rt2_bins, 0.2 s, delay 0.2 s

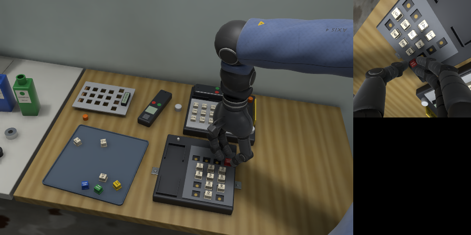R 679 -219 71, -7 -11 -99, 60 79 -13, 17, tips 0 -21 177, 15 19 178, -15 19 178. Base. Camera 63 -184 806, 69 13 -71, 25 -97 6

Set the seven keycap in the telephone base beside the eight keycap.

0 127 156 131 130 127 133 226 128 128 128 128 128 128 128 128 128 128 128 128
